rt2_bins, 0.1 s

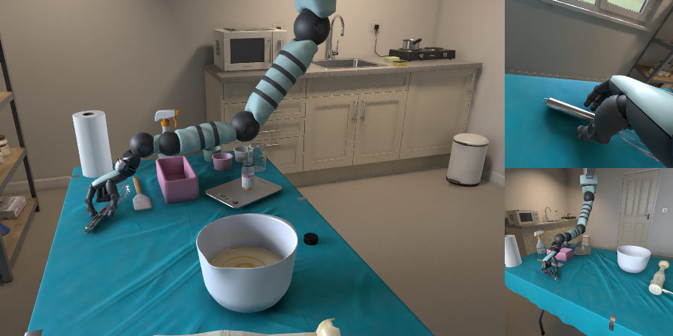R 637 -296 24, 30 20 -93, 55 -84 0, 39, tips 15 20 124, 23 74 125, 5 74 125, -11 40 66, -27 37 60. Base. Camera 1159 764 606, -70 -61 -38, -66 75 -1

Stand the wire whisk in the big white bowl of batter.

0 128 128 128 128 128 128 177 128 129 128 128 126 128 128 127 128 128 128 128 128 128 128 128 128 128
